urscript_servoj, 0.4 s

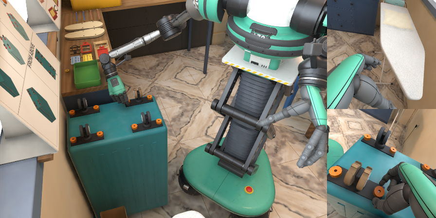R joints -6 46 17 63 87 -86 -86, 289 -502 731, -21 15 -97, 61 79 -1, 18, tips 15 24 124, 15 70 125, 7 43 74, -10 41 66, -21 40 59. L joints 70 66 -57 135 -136 97 -34, 483 211 1109, 59 -40 -70, -37 -91 21, 96, tips 15 12 123, 21 -106 124, 4 -106 125, -13 -107 122, -28 -104 102. Torso joints 298. Base. Camera 944 231 1568, -58 -45 -68, -60 80 -2
servoj([-0.1014, 0.8099, 0.3005, 1.1047, 1.5193, -1.5030, -1.4970]) # right
rq_move(207) # right
set_thumb([0.015, 0.024, 0.124]) # right
set_index([0.015, 0.070, 0.125]) # right
set_middle([0.007, 0.043, 0.074]) # right
set_ring([-0.010, 0.041, 0.066]) # right
set_little([-0.021, 0.040, 0.059]) # right
servoj([1.2253, 1.1432, -0.9991, 2.3602, -2.3744, 1.6850, -0.6010]) # left
rq_move(0) # left
set_thumb([0.015, 0.012, 0.123]) # left
set_index([0.021, -0.106, 0.124]) # left
set_middle([0.004, -0.106, 0.125]) # left
set_ring([-0.013, -0.107, 0.122]) # left
set_little([-0.028, -0.104, 0.102]) # left
set_torso([0.298])
set_base([0.000, 0.000, 0.0000])

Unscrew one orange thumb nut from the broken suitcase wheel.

servoj([-0.4371, 0.5812, 0.5991, 1.4813, 1.4147, -1.0784, -0.8608]) # right
rq_move(219) # right
set_thumb([0.015, 0.028, 0.124]) # right
set_index([0.015, 0.066, 0.125]) # right
set_middle([0.007, 0.044, 0.074]) # right
set_ring([-0.010, 0.041, 0.065]) # right
set_little([-0.021, 0.039, 0.059]) # right
servoj([1.2256, 1.1414, -0.9999, 2.3587, -2.3757, 1.6863, -0.6011]) # left
set_base([0.000, 0.000, -0.0002])
